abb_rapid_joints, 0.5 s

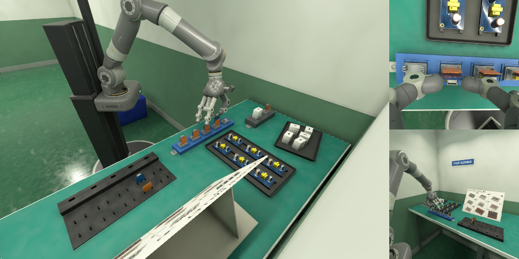R joints 14 29 -6 91 -28 59 111, 637 -254 93, 9 -25 -96, -76 -65 9, 24, tips 0 -27 159, 30 101 174, 0 20 160, -30 101 174. Torso joints 619. Base. Camera 530 -987 564, 0 80 -61, 100 0 0
MoveAbsJ [14.4,29.1,-5.6,91.4,-27.6,58.7,111.0], vmax, fine, tool0;
g_MoveTo 24.2;
Set_thumb [0.0,-27.1,158.7];
Set_index [30.3,100.7,173.8];
Set_middle [0.0,20.4,160.5];
Set_ring [-30.3,101.1,173.6];
Set_torso [618.8];
Set_base [0.0,0.0,0.0];

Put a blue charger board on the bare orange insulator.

MoveAbsJ [14.2,29.7,-5.7,91.9,-27.3,57.4,111.8], vmax, fine, tool0;
g_MoveTo 9.1;
Set_thumb [0.0,-22.2,156.6];
Set_index [30.3,101.6,173.2];
Set_middle [0.0,14.4,157.7];
Set_ring [-30.3,101.2,173.6];
